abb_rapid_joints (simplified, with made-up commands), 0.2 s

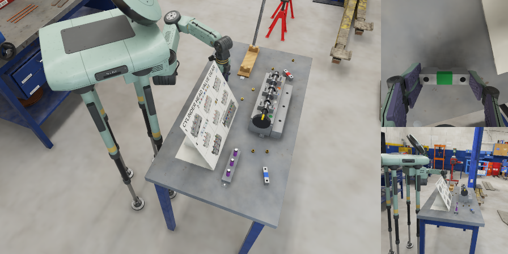R joints -66 98 75 139 -106 -94 -7, 532 -24 46, 0 0 -100, -92 -39 0, 75. Torso joints 601. Base. Camera -32 -994 1107, 22 56 -80, 92 -39 -3
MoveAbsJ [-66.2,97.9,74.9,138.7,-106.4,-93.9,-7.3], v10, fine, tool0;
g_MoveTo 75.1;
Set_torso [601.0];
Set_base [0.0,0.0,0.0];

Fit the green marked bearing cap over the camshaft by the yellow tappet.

MoveAbsJ [-64.2,99.4,71.2,135.9,-110.0,-96.1,-5.4], v150, fine, tool0;
g_MoveTo 66.2;
Set_base [-0.1,-0.1,0.0];
